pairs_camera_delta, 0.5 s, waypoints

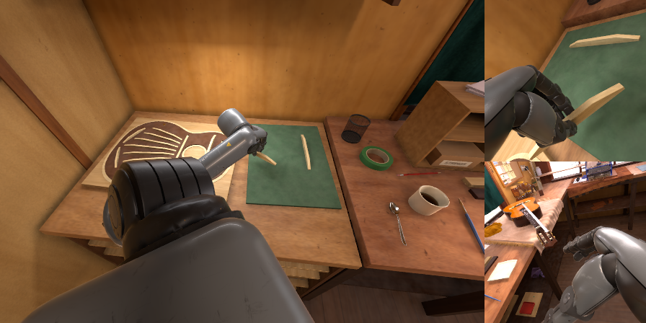R 522 369 -17, 14 -13 98, 98 18 -12, 96, tips 17 -13 122, 29 106 123, 6 107 125, -18 107 121. L 54 -40 749, 1 62 79, -63 61 -48, 5, tips 17 -36 123, 24 -58 125, 6 -57 125, -13 -42 57. Base. Head 62 48. Camera 1477, 0 -67 -75

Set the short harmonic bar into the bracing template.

R: position x=+1 y=+0 z=+0 rotation rx=+0.0 ry=+0.0 rz=+0.0 | L: position x=-67 y=-16 z=+17 rotation rx=+0.3 ry=+20.3 rz=+23.6 grip=-5 thumb thumb_x=+2 thumb_y=-14 thumb_z=-5 index index_x=-1 index_y=+7 index_z=-2 middle middle_x=+0 middle_y=+6 middle_z=-3 ring ring_x=+0 ring_y=+0 ring_z=+0 | base forward=+0 left=+0 turn_left=+0.0
